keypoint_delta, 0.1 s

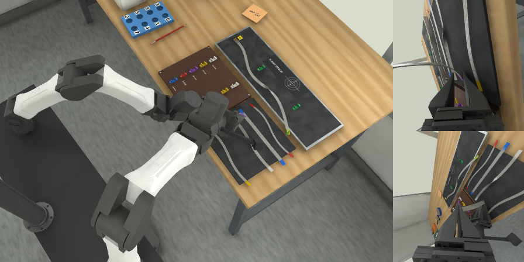R 125 907 501, 41 61 67, -31 79 -53, 1. L 83 1095 571, 79 56 24, -53 83 -17, 21. Camera 1919, 0 89 45, 100 0 0

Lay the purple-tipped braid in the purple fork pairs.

R500500500499504497501497502 L500501500502496501497503499
